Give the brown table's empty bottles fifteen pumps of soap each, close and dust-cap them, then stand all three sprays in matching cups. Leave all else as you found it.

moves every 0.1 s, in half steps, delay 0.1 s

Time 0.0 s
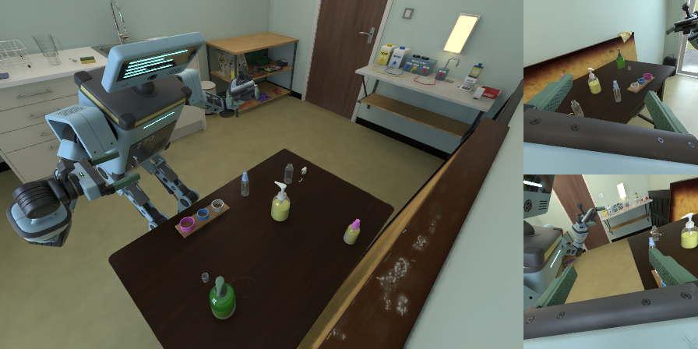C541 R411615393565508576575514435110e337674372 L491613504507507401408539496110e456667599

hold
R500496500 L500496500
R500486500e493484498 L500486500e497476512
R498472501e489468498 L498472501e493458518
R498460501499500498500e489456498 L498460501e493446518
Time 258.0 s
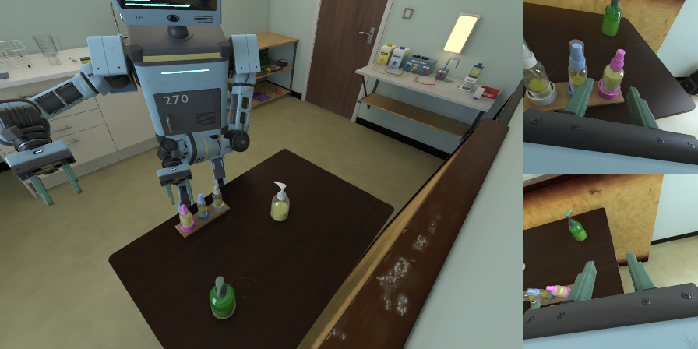C541 R396607349558557442429500429047e311602430 L442656399541540418411500455052e481652487

L491462504e495492486
L494474495e499488478
L498488494e501492484
hold
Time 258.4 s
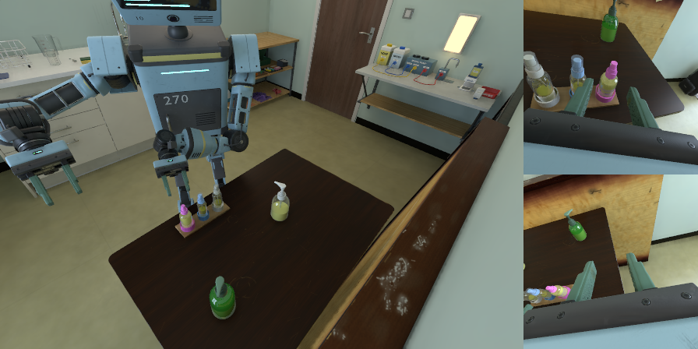C541 R396607349558557442429500429047e311602430 L441650399541539418411500455052e481650484

L500500500501500502500
hold
hold
hold
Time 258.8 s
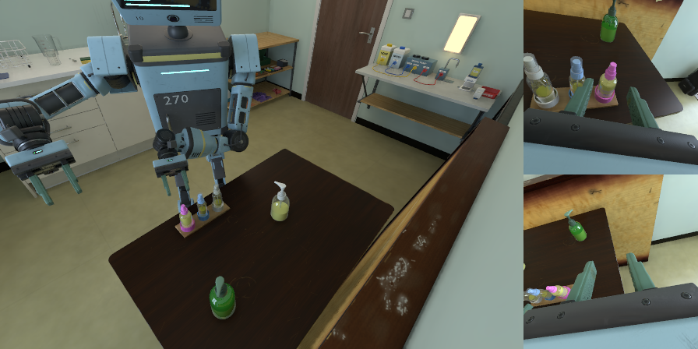C541 R396607349558557442429500429047e311602430 L441650399541540418411500455052e481650484

hold
hold
hold
hold
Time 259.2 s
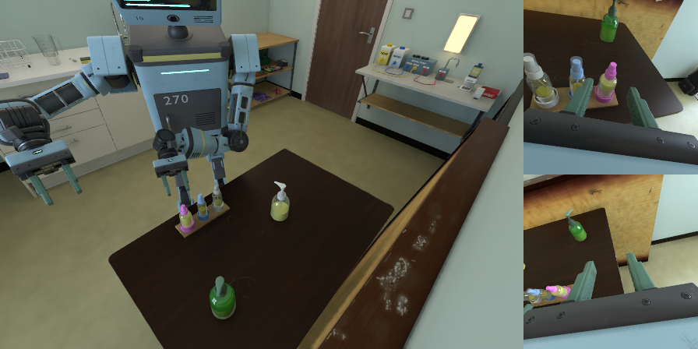C541 R396607349558557442429500429047e311602430 L441650399541540418411500455052e481650484

hold
hold
hold
hold
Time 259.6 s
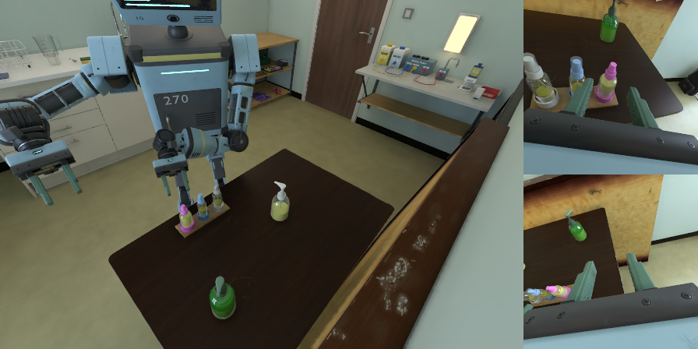C541 R396607349558557442429500429047e311602430 L441650399541540418411500455052e481650484

hold
hold
hold
hold
